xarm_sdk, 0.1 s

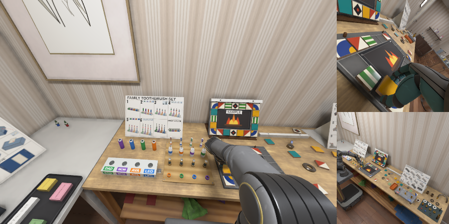R 372 -118 45, 0 -2 -100, 0 -100 2, 39, tips 13 14 104, 18 65 105, 3 66 105. Base. Camera 28 165 615, 83 6 -55, 7 -100 0
arm.set_servo_cartesian([372.4, -118.3, 45.0, 179.1, -0.2, 0.1])
arm.set_gripper_position(410)
arm.move_thumb(12.8, 13.6, 104.5)
arm.move_index(18.0, 64.6, 105.3)
arm.move_middle(3.0, 65.6, 105.2)
base.move(0.0, 0.0, 0.0)

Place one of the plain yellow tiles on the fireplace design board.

arm.set_servo_cartesian([372.7, -118.6, 43.4, 179.2, -0.3, 0.1])
arm.set_gripper_position(254)
arm.move_thumb(14.4, 32.2, 100.6)
arm.move_index(17.5, 51.1, 102.5)
arm.move_middle(3.2, 60.2, 104.2)
base.move(0.0, 0.1, 0.0)
